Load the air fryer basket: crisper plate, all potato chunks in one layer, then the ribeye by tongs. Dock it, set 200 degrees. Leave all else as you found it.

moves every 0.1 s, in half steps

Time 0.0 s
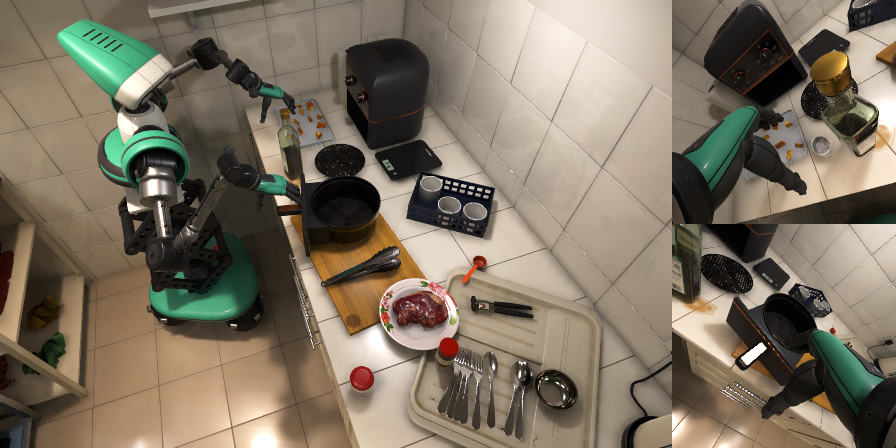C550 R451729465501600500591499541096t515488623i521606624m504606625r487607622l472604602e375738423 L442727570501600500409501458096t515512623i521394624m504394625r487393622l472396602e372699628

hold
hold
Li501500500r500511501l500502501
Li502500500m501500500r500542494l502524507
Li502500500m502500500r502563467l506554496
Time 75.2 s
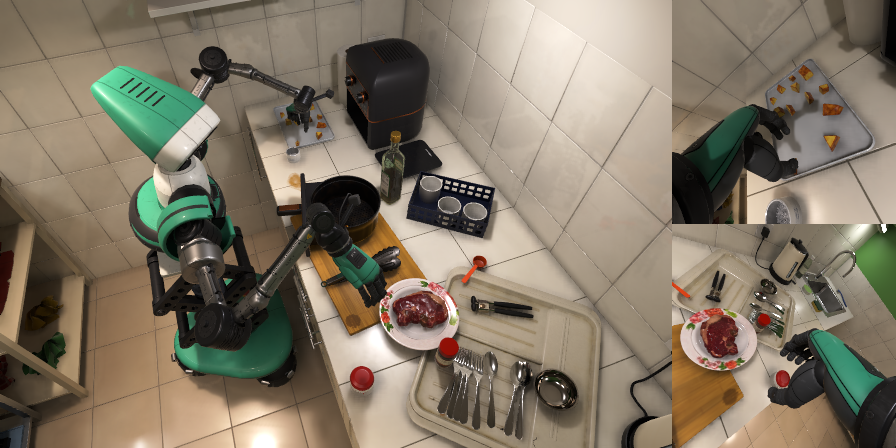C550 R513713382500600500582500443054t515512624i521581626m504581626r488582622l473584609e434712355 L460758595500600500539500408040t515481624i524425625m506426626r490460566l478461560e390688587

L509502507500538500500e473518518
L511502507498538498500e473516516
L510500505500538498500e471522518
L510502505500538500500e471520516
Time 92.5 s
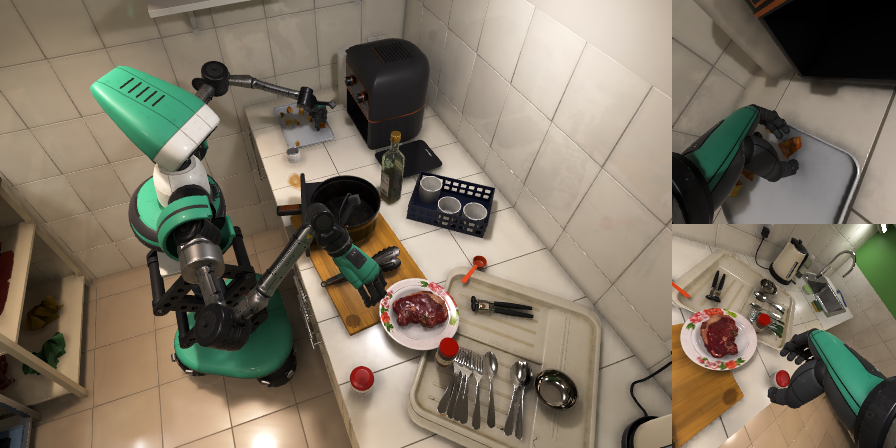C550 R513713382500600500582500443054t515512624i521581626m504581626r488582622l473584609e434712355 L475774618500600500474500404043t515482625i524424625m506425625r490460566l479461559e385705593

L500502500t500494500i500506500m500505500
L500500500m500505500
Lt500495500i500506500m500505500
L498500500500500500500t500495500i500506500m500505500
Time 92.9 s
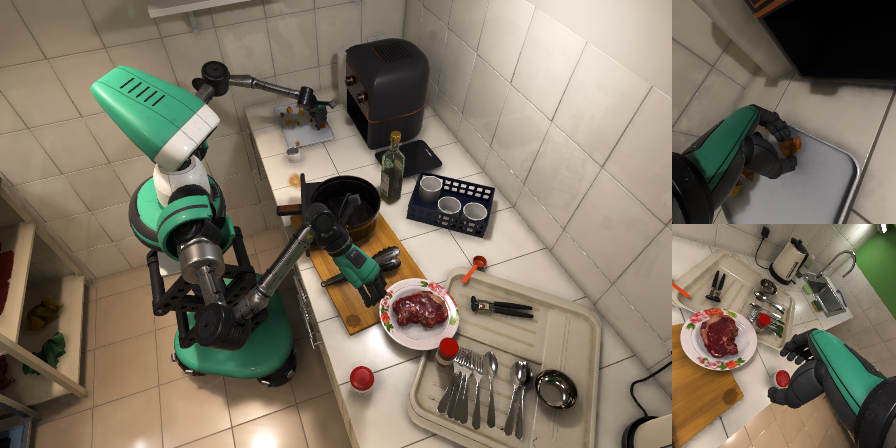C550 R513713382500600500582500443054t515512624i521581626m504581626r488582622l473584609e434712355 L475774618500600500474500404030t515476625i524430626m506431625r490460566l479461559e385704593

Lt500495500i500506500m500505500
Lt500495500i500507500m500505500
Lt500495500i500507500m500505500
Lt500495500i500507500m500505500
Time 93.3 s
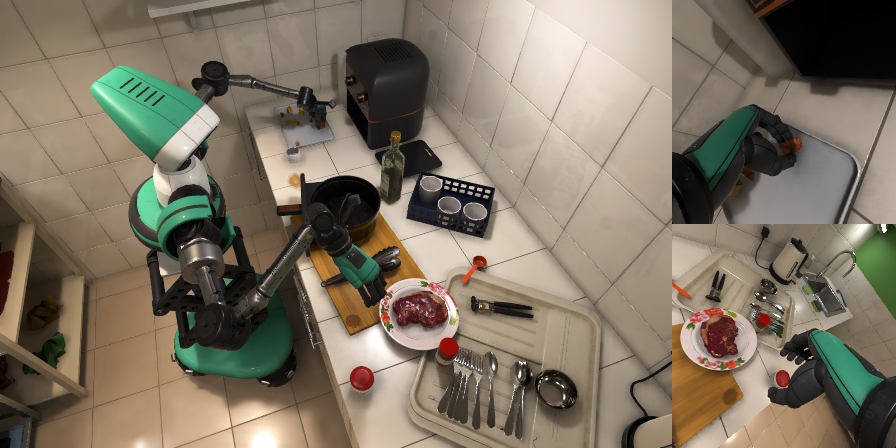C550 R513713381500600500582500443054t515512624i521581626m504581626r488582622l473584609e434712355 L475774618500600500474500404020t515471625i524438626m506436626r490460566l479461559e385704593

Lt500500499i500507499m500500499
Lt500495499i499503499m500502499
Lt501489497i499503498m500504498r500500498l500499498
L500496500i499502499r500500497l501500497
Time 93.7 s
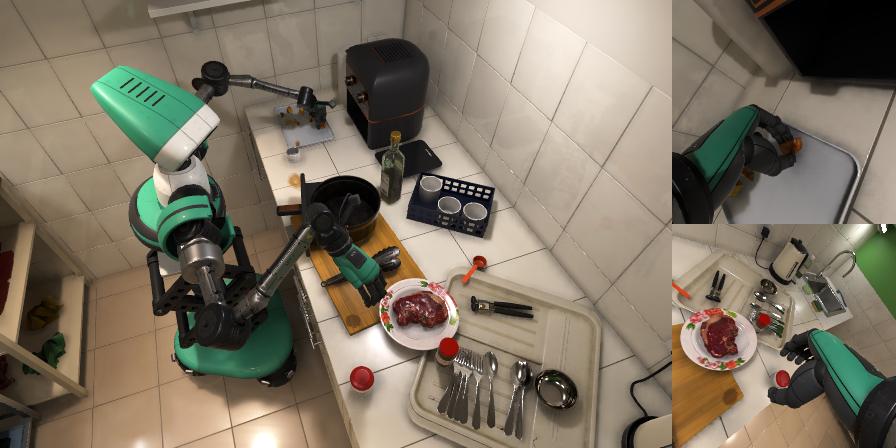C550 R513713382500600500582500443054t515512624i521581626m504581626r488582622l473584609e434712355 L475774618500600500474500404017t515470625i524439625m507437625r490460565l478461558e385704593

L500480500i499503499r500500497l501500497
L500460500t501493498i499504499m500504499r500500497l501500498
L500440500t500496499l500499498
L500430500t500498500i500502500m500502500r500499498
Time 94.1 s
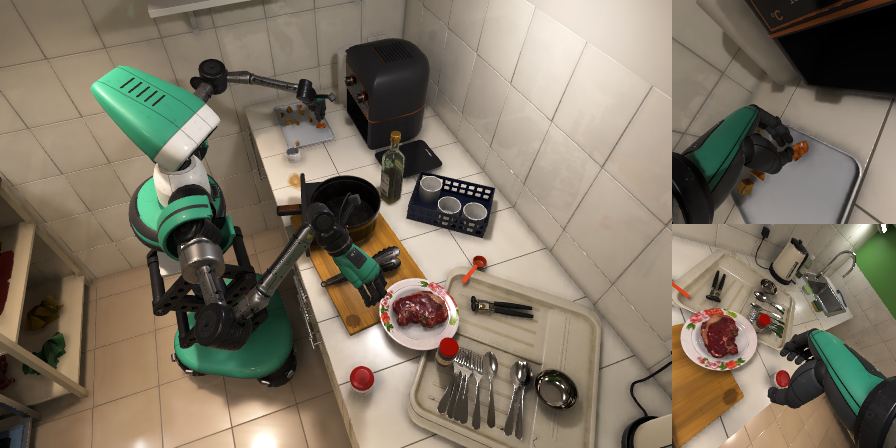C550 R513713382500600500582500443054t515512624i521581626m504581626r488582622l473584609e434712355 L475764618500600500474500404005t516462623i523443625m507441624r490460562l479460555e384703594

L500438500t499504502i501500501m500500501r500500504l500500504e496478496
L500454500t499501502i501503501m500503501e500480496
L502476500t499499501i500504500m500503501
Lt500496500i500506500m500505500
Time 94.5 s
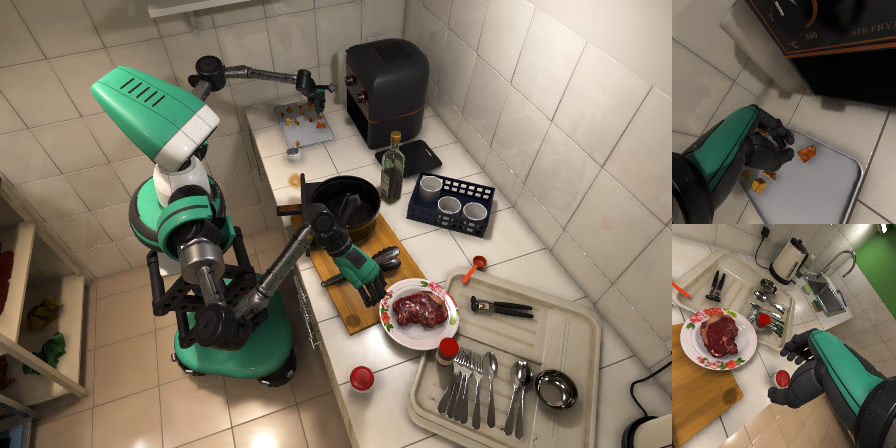C550 R513713381500600500582500443054t515512624i521581626m504581626r488582622l473584609e434712355 L475756618500600500474500404002t515462624i524446625m507444625r490460566l479461559e383699593

L500498500t500495500m500505500
Lt500496500m500505500
Lm500501500
L494500504500504500500t500501500i500498500m500497500
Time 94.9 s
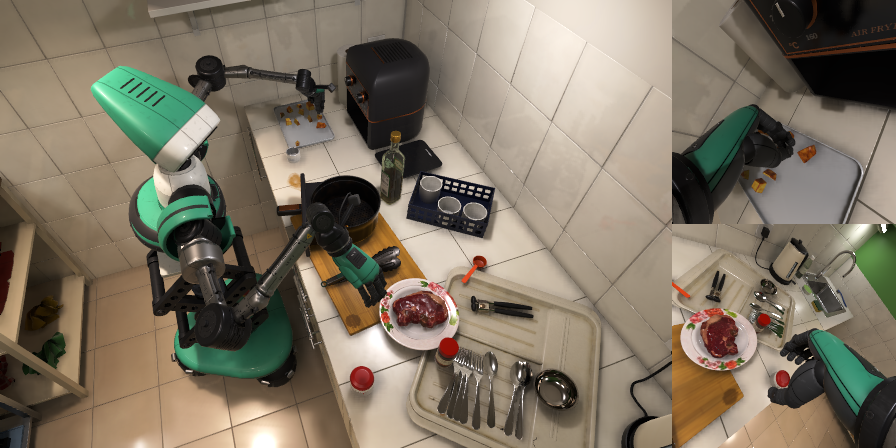C550 R513713382500600500582500443054t515512624i521581626m504581626r488582622l473584609e434712355 L475756618500600500473500404000t515459625i524449626m507448625r490460566l479461559e383699593

L489502511500512500500t500510501i502489501m500488501
L480502520500520500500t500519500i500481500m500483500
L470502528500528500500t500519500i500481500m500483500
L463502533500534498500i499487499m500489499
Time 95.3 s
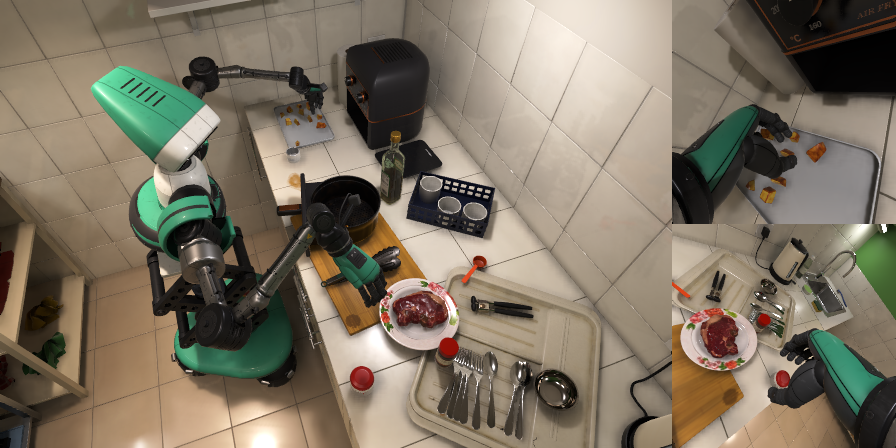C550 R513713382500600500582500443054t515512624i521581626m504581626r488582622l473584609e434712355 L470757622500600500458500409033t515477625i525430626m507429626r490460566l479461559e376701595

L461502535500536498500i499494499
L461504535500536500500
L463504535498536500500
L463504535498536500500
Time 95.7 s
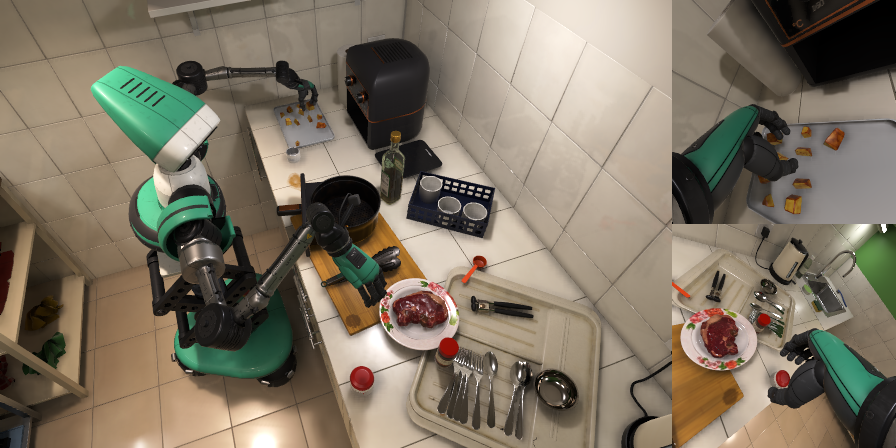C550 R513713382500600500582500443054t515512624i521581626m504581626r488582622l473584609e434712355 L462758630500600500435500424039t515480625i524426625m507426625r490460566l479461559e363706597

L461504535500536500500
L461504535500538500500
L461504535500538500500
L461504535498536500500
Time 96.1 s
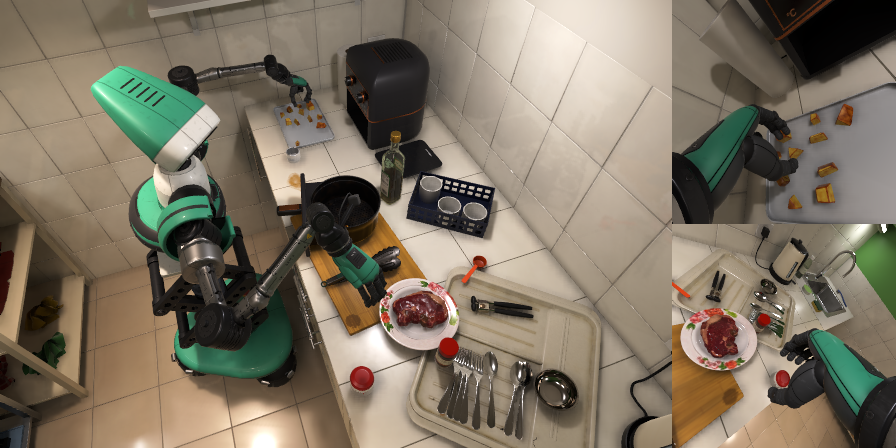C550 R513713382500600500582500443054t515512624i521581626m504581626r488582622l473584609e434712355 L453759637500600500417500444039t515480625i524426625m507426625r490460566l479461559e354710597

L461504535498536500500
L461504535500538498500
L461504537500538498500
L463504535500536500500
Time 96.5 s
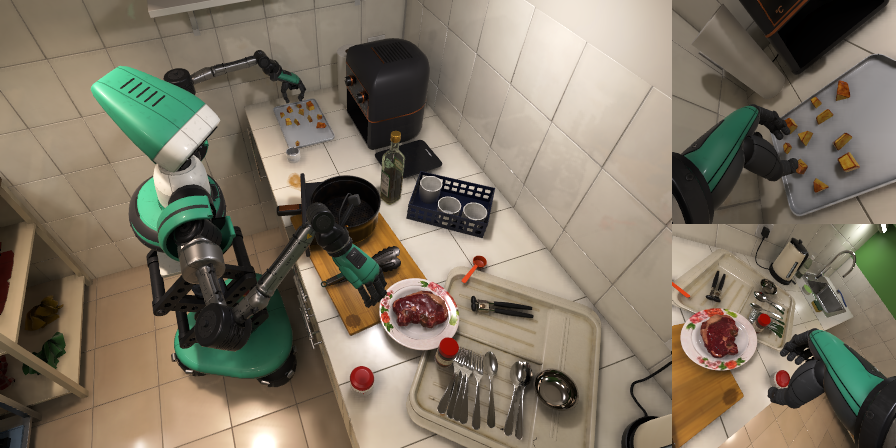C550 R513713382500600500582500443054t515512624i521581626m504581626r488582622l473584609e434712355 L446760644500600500406500465039t515480625i524426625m507426625r490460566l479461559e349712596

L466502531500532500500
L472502526500526500500
L480502520500520500500
L489500511500514500500
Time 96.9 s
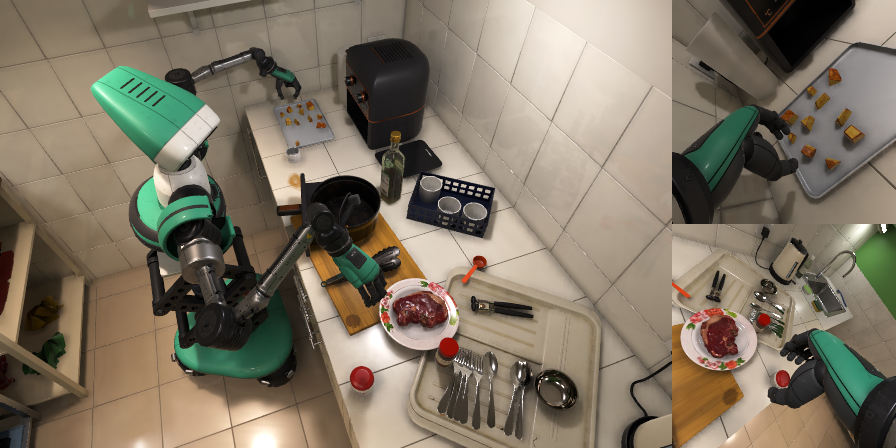C550 R513713382500600500582500443054t515512624i521581626m504581626r488582622l473584609e434712355 L439760650500600500401500485039t515480625i524426625m507426625r490460566l479461559e350712597

hold
hold
hold
L497514492t500501499i500499500m500498500
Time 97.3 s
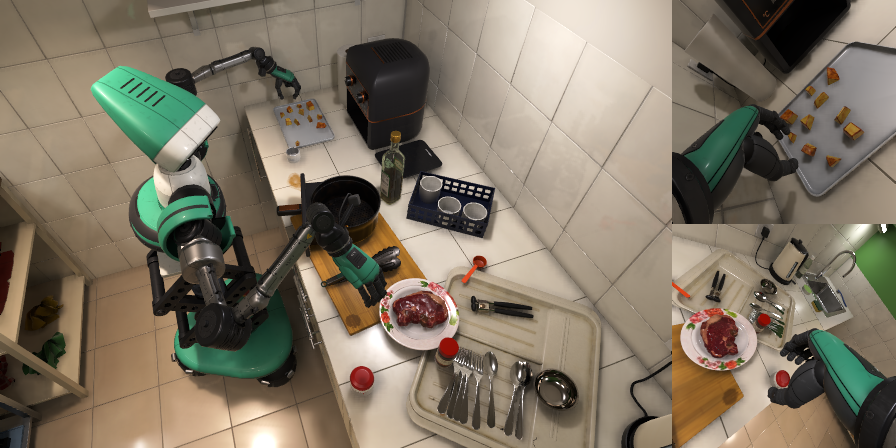C550 R513713382500600500582500443054t515512624i521581626m504581626r488582622l473584609e434712355 L439760650500600500401500487039t515481625i524426625m507426625r490460566l479461559e351712597

L497532484
L497548482t500501500
L499554484
L499550490
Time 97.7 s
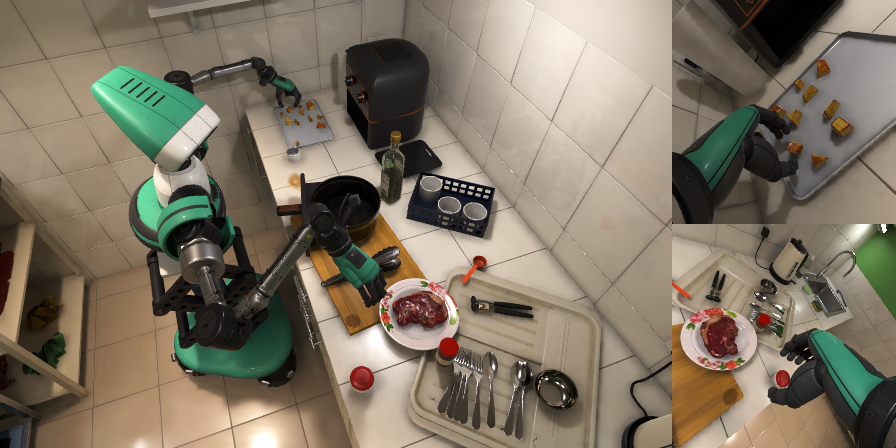C550 R513713382500600500582500443054t515512624i521581626m504581626r488582622l473584609e434712355 L439771646500600500401500487042t515482624i524425625m507424625r490460566l479461559e348714596

L500538496
L500520500
hold
hold
Lt500494500i500504501m500504501
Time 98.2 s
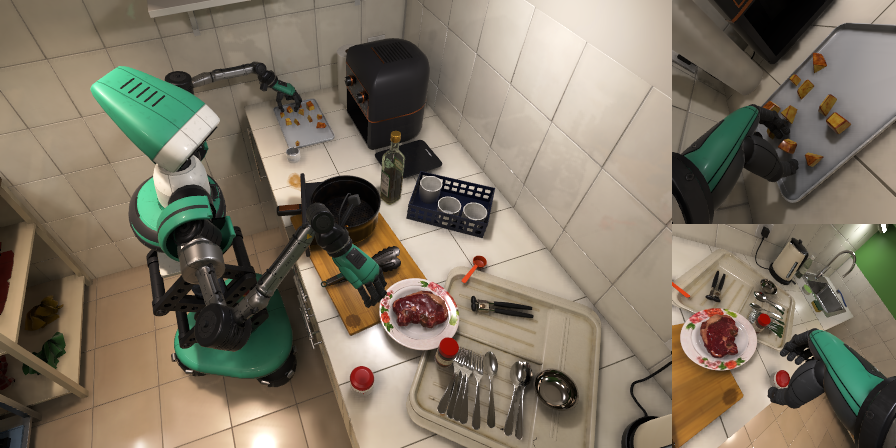C550 R513713381500600500582500443054t515512624i521581626m504581626r488582622l473584609e434712355 L439774646500600500401500486042t515482625i524425625m507425625r490460566l479461559e349714596

hold
Li500505500m500505500
Lt500495500i500507500m500506500
Lt500496500i500507500m500506500
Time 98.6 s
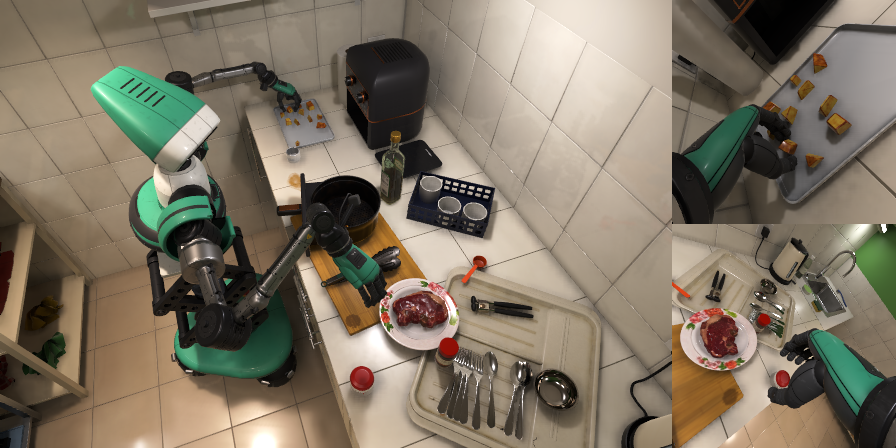C550 R513713381500600500582500443054t515512624i521581626m504581626r488582622l473584609e434712355 L439774646500600500401500486032t515476625i524429626m507429625r490460566l479461559e349714596

Lt500495500i500507500m500505500
Lt500495500i500508499m500506500
Lt500495500i500508499m500506500
Lt500495500i500507500m500506500
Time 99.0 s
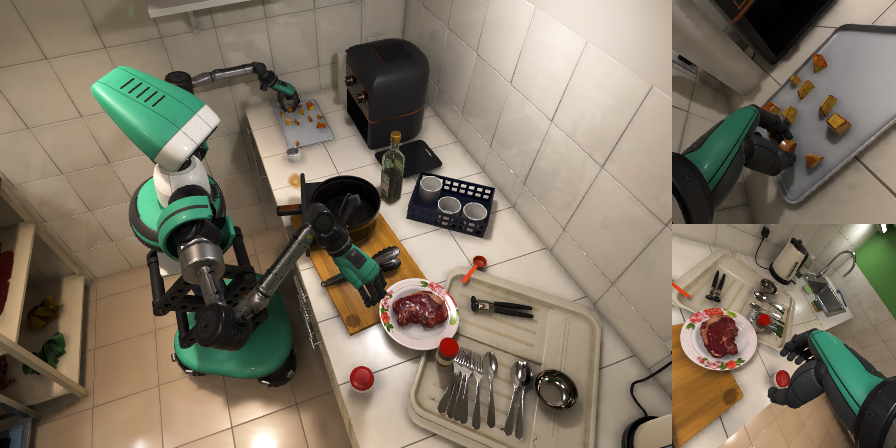C550 R513713381500600500582500443054t515512624i521581626m504581626r488582622l473584609e434712355 L439774646500600500401500486018t515471625i524438626m507437626r490460566l479461559e349714596

Lt500497499i499502499m500502499
Lt500492497i499502498m499503498r500500498l500500499
Lt501487496i499504498m499504497r500500497l500500497
Lr500500497l501500497
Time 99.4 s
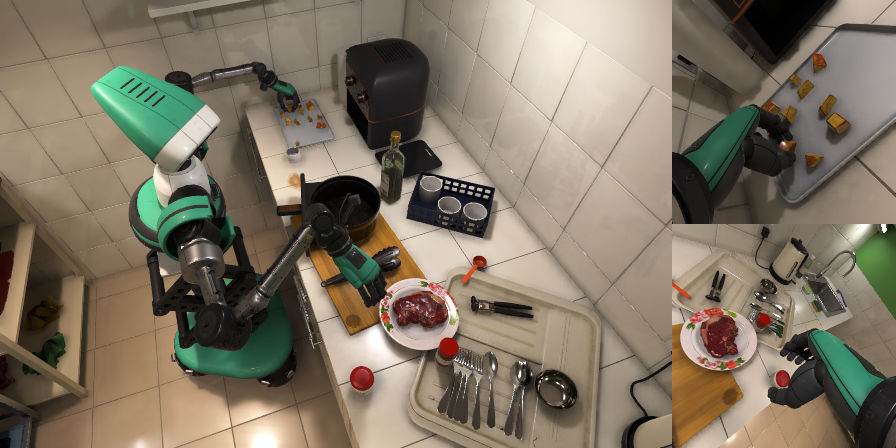C550 R513713382500600500582500443054t515512624i521581626m504581626r488582622l473584609e434712355 L439774646500600500401500486016t515469624i524439625m506438625r490460564l479461558e349714596

Lt501489497i499506499m500505498r500500497
Lr500500497l501499498
Ll500500498
Lr500500497l500500498
